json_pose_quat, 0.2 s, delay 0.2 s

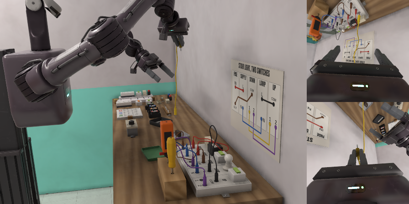R 598 27 483, 37 65 -67, -87 50 0, 10. L 542 114 334, 60 -50 -62, 64 77 0, 110. Base. Camera 337 -1224 546, 11 97 -23, 99 -12 -5
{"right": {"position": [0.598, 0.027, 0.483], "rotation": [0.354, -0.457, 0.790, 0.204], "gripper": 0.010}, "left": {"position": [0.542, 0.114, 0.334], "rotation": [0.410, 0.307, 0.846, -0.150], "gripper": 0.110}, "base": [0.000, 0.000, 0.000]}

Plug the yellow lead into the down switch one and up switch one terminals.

{"right": {"gripper": 0.000}, "left": {"position": [0.548, 0.108, 0.333]}}
